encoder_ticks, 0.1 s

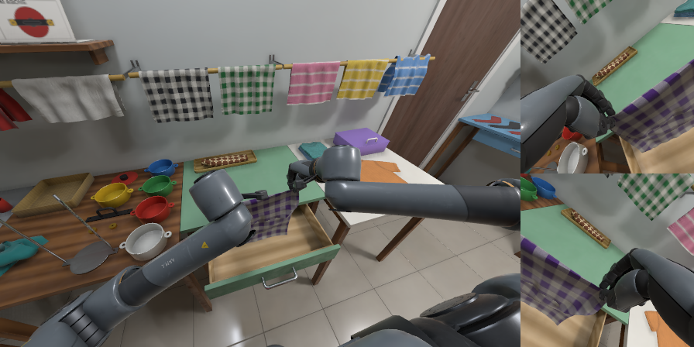R joints 5 98 -15 144 45 -56 71, 488 -255 1002, 10 1 -99, 99 2 10, 0, tips 18 43 122, 24 58 124, 6 54 123, -14 43 57. L joints 42 19 -54 124 6 -110 68, 486 -32 1001, 11 0 -99, -99 1 -11, 0, tips 17 -42 122, 24 -57 124, 6 -53 123, -14 -43 57. Torso joints 643. Base. Head -17 40. Camera 131 -25 1408, 73 -23 -64, -30 -95 0
2102,3167,1876,3690,2562,1414,2860,0,18,43,122,24,58,124,6,54,123,-14,43,57,2522,2265,1438,3454,2122,798,2820,0,17,-42,122,24,-57,124,6,-53,123,-14,-43,57,643,0,0,2048,1851,2503

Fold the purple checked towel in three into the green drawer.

2095,3164,1872,3692,2549,1415,2865,0,20,63,113,23,45,120,6,46,119,-13,42,57,2516,2266,1430,3455,2115,802,2824,0,20,-63,112,23,-45,120,6,-45,119,-13,-42,57,643,0,0,2048,1851,2504
